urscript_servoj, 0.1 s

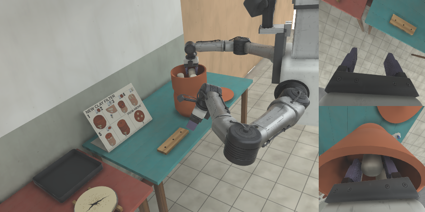R joints 85 43 -81 60 84 -92 96, 655 -401 286, 0 0 -100, -98 -20 0, 56. L joints 115 72 -105 137 76 -79 67, 425 301 379, 47 0 -88, 0 -100 0, 70. Torso joints 352. Base. Camera 83 1254 1086, 40 -76 -51, -91 -38 -14
servoj([1.4803, 0.7493, -1.4211, 1.0540, 1.4687, -1.6116, 1.6713]) # right
rq_move(104) # right
servoj([2.0009, 1.2564, -1.8298, 2.3978, 1.3192, -1.3715, 1.1713]) # left
rq_move(65) # left
set_torso([0.352])
set_base([0.000, 0.000, 0.0000])

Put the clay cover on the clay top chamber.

servoj([1.4997, 0.7508, -1.4536, 1.0530, 1.4921, -1.6017, 1.1222]) # right
servoj([2.0045, 1.2559, -1.8273, 2.3967, 1.3250, -1.3745, 1.1697]) # left
set_torso([0.350])
set_base([0.000, 0.000, 0.0003])
